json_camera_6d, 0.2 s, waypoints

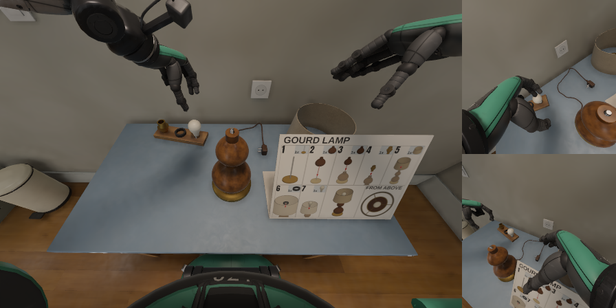R 241 -134 296, -57 58 58, -17 -77 61, 96, tips 15 -12 123, 21 106 124, 4 106 125, -13 107 122, -28 104 102. L -109 -149 403, 19 62 76, -12 78 -61, 60, tips 15 -9 125, 24 -84 126, 6 -84 126, -10 -40 65, -22 -39 60. Base. Head 0 45. Camera 566, 0 -61 -79
{"right": {"position": [0.241, -0.134, 0.296], "rotation": [-0.806, -0.250, -0.537, -0.168, -0.772, 0.613], "gripper": 0.096, "thumb": [0.015, -0.012, 0.123], "index": [0.021, 0.106, 0.124], "middle": [0.004, 0.106, 0.125], "ring": [-0.013, 0.107, 0.122], "little": [-0.028, 0.104, 0.102]}, "left": {"position": [-0.109, -0.149, 0.403], "rotation": [0.975, -0.021, -0.221, -0.121, 0.781, -0.612], "gripper": 0.060, "thumb": [0.015, -0.009, 0.125], "index": [0.024, -0.084, 0.126], "middle": [0.006, -0.084, 0.126], "ring": [-0.010, -0.040, 0.065], "little": [-0.022, -0.039, 0.060]}, "base": [0.000, 0.000, 0.000], "head": [0.001, 0.785]}

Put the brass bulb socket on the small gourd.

{"right": {"position": [0.241, -0.134, 0.296], "rotation": [-0.806, -0.250, -0.537, -0.168, -0.772, 0.613], "gripper": 0.096, "thumb": [0.015, -0.012, 0.123], "index": [0.021, 0.106, 0.124], "middle": [0.004, 0.106, 0.125], "ring": [-0.013, 0.107, 0.122], "little": [-0.028, 0.104, 0.102]}, "left": {"position": [-0.152, -0.172, 0.424], "rotation": [0.981, -0.190, -0.048, 0.122, 0.782, -0.611], "gripper": 0.060, "thumb": [0.015, -0.008, 0.125], "index": [0.023, -0.084, 0.126], "middle": [0.006, -0.084, 0.126], "ring": [-0.010, -0.040, 0.066], "little": [-0.021, -0.039, 0.059]}, "base": [0.000, 0.000, 0.000], "head": [0.002, 0.784]}
